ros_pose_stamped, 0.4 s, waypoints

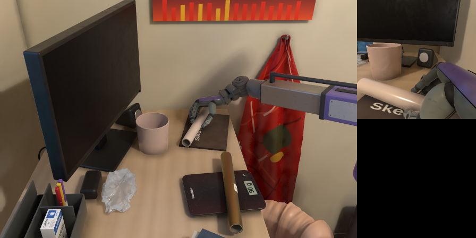R 422 675 33, -57 39 -73, 29 92 26, 27, tips 16 24 122, 21 67 123, 4 66 124, -13 63 120, -27 62 108. Camera -685 787 699, 86 -3 -51, -3 -100 0
pose: {position: {x: 0.4217, y: 0.6747, z: 0.0327}, orientation: {x: -0.095, y: -0.924, z: -0.175, w: 0.326}}
gripper: {position: 0.0275}
thumb: {thumb_x: 0.0157, thumb_y: 0.0239, thumb_z: 0.1220}
index: {index_x: 0.0208, index_y: 0.0671, index_z: 0.1232}
middle: {middle_x: 0.0039, middle_y: 0.0656, middle_z: 0.1239}
ring: {ring_x: -0.0128, ring_y: 0.0628, ring_z: 0.1202}
little: {little_x: -0.0274, little_y: 0.0621, little_z: 0.1078}

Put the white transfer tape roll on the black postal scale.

pose: {position: {x: 0.4222, y: 0.6746, z: 0.0778}, orientation: {x: -0.097, y: -0.924, z: -0.173, w: 0.328}}
gripper: {position: 0.0123}
thumb: {thumb_x: 0.0162, thumb_y: 0.0398, thumb_z: 0.1176}
index: {index_x: 0.0209, index_y: 0.0588, index_z: 0.1211}
middle: {middle_x: 0.0047, middle_y: 0.0572, middle_z: 0.1207}
ring: {ring_x: -0.0127, ring_y: 0.0579, ring_z: 0.1193}
little: {little_x: -0.0275, little_y: 0.0614, little_z: 0.1077}
